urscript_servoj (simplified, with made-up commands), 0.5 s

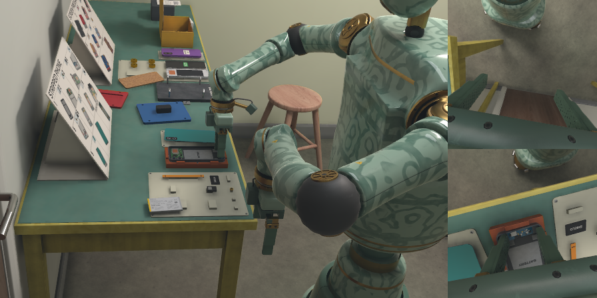R joints 37 69 -55 110 98 -85 57, 374 -345 34, -1 16 -99, -4 99 16, 45. L joints 92 37 -106 127 103 -93 121, 335 126 118, 0 1 -100, 0 100 1, 110. Torso joints 367. Base. Camera 581 1031 859, -14 -85 -51, -99 10 9
right: servoj([0.6460, 1.2035, -0.9609, 1.9121, 1.7073, -1.4872, 1.0017])
right: rq_move(151)
left: servoj([1.5986, 0.6379, -1.8570, 2.2235, 1.8059, -1.6171, 2.1048])
left: rq_move(0)
set_torso([0.367])
set_base([0.000, 0.000, 0.0000])

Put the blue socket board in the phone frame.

right: servoj([0.6507, 1.1854, -0.9691, 1.9275, 1.6899, -1.4989, 1.0385])
